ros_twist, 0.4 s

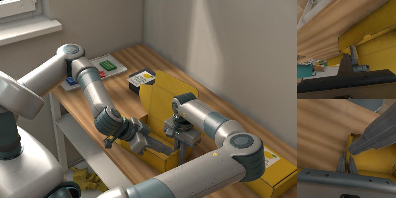R 608 -113 15, 0 0 -100, -1 100 0, 9. L 550 -102 97, 64 -44 -63, 56 83 0, 0. Base. Camera -234 -704 1034, 60 54 -59, 68 -73 3

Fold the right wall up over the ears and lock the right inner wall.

right_twist: {linear: {x: -0.001, y: 0.001, z: 0.001}, angular: {x: 0.00, y: 0.00, z: 0.00}}
right_gripper: {position: 0.008}
left_twist: {linear: {x: -0.001, y: -0.001, z: -0.040}, angular: {x: 0.00, y: 0.00, z: 0.00}}
left_gripper: {position: 0.000}
cmd_vel: {linear: {x: 0.000, y: 0.000}, angular: {z: 0.000}}
